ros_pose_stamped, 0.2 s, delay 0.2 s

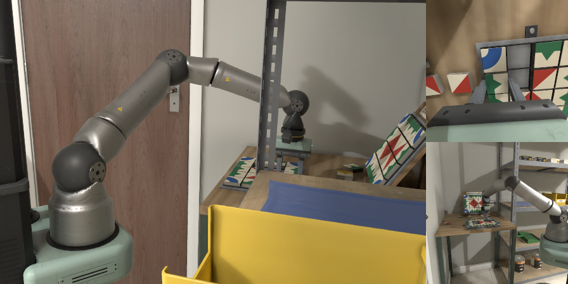R 631 -84 22, 0 0 -100, -62 79 0, 47. Base. Camera -231 -885 443, 56 78 -27, 82 -58 3
pose: {position: {x: 0.6311, y: -0.0843, z: 0.0224}, orientation: {x: 0.327, y: -0.945, z: 0.000, w: 0.000}}
gripper: {position: 0.0471}
base: {forward: 0.0000, left: 0.0000, turn_left: 0.000}

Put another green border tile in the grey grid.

pose: {position: {x: 0.6312, y: -0.0843, z: 0.0189}, orientation: {x: 0.327, y: -0.945, z: 0.000, w: 0.000}}
gripper: {position: 0.0621}
base: {forward: -0.0001, left: 0.0001, turn_left: 0.000}
